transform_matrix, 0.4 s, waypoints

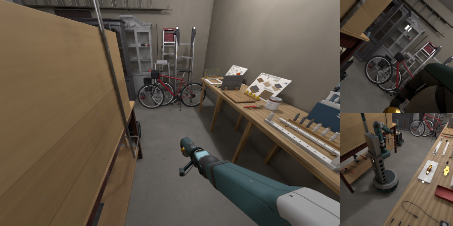R 447 205 973, 41 20 -89, 80 39 46, 10, tips 16 30 124, 16 65 125, 6 45 62. Base. Head 12 31. Camera 28 191 1451, 84 17 -52, 20 -98 0
matrix: -0.436 0.801 0.411 0.447 0.900 0.387 0.200 0.205 0.001 0.457 -0.889 0.973; gripper: 0.010; thumb: 0.016 0.030 0.124; index: 0.016 0.065 0.125; middle: 0.006 0.045 0.062
base: 0.000 0.000 0.000
head: 0.202 0.543

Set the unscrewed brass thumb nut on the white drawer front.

matrix: -0.438 0.800 0.411 0.447 0.899 0.389 0.202 0.204 0.002 0.457 -0.889 0.973; gripper: 0.000; thumb: 0.017 0.044 0.120; index: 0.017 0.052 0.121; middle: 0.006 0.044 0.063
base: 0.000 0.000 -0.211
head: 0.201 0.545
